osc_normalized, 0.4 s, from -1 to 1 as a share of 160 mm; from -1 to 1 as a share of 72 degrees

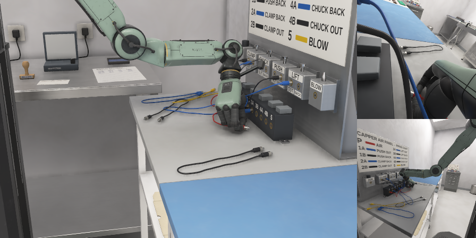R 646 -80 3, 25 -10 -96, -57 -82 -7, 0, tips 22 42 128, 25 66 130, 8 54 77, -14 51 69. Base. Camera 219 -1326 477, 17 93 -32, 98 -18 -1

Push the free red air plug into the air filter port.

[-0.310, -0.013, 0.201, 0.022, -0.010, 0.067, 0.99, 0.010, 0.042, -0.032, 0.009, -0.044, -0.035, 0.000, 0.007, -0.008, 0.000, 0.004, -0.009, 0.000, 0.000, 0.000]
